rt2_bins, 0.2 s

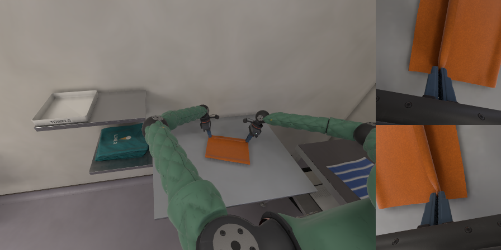R 830 -197 51, -10 28 -95, 95 -27 -18, 3. L 899 64 54, -24 -29 -92, -95 27 16, 4. Base. Camera 31 334 966, 73 -9 -67, -10 -99 2

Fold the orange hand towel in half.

0 134 126 123 127 126 128 247 134 127 123 128 126 128 248 128 128 128
